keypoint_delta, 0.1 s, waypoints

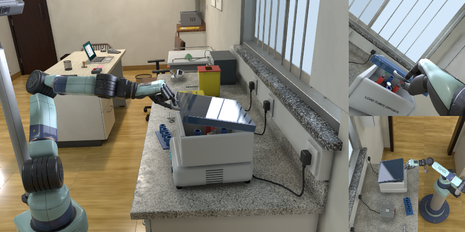R -26 390 1048, 64 77 5, 77 -64 6, 0, tips 16 38 124, 16 54 125, 7 44 67, -10 42 59, -21 41 53. Camera 666, -2 38 92, 100 5 0

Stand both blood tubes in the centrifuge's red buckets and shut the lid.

R489548499499501500499501500t500502499i500498499m500500500r500499501l500500501
